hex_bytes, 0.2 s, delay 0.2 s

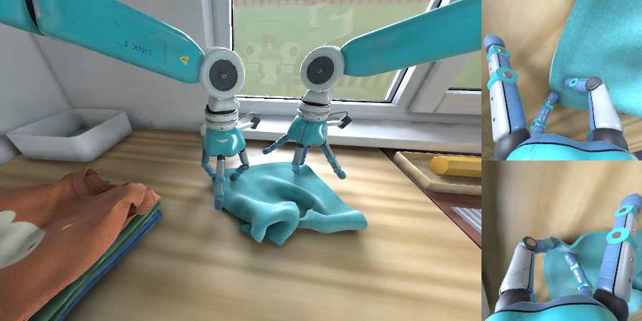R 145 255 343, -1 100 0, -54 -1 -84, 19, tips 0 -17 121, 94 0 110, 0 16 121, -92 0 112. L -34 256 301, 0 100 0, 100 0 -6, 18, tips 0 16 121, 93 0 112, 0 -16 121, -91 0 113. Base. Head 0 35. Camera 268, 0 57 82, 100 0 0

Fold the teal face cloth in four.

7F97F77F2800800800D798008797E07EE80080C80075B7C87F78007FC7F87FF7F4800800800D638007747D78008008008008A17C47EE8007F6800800800800800
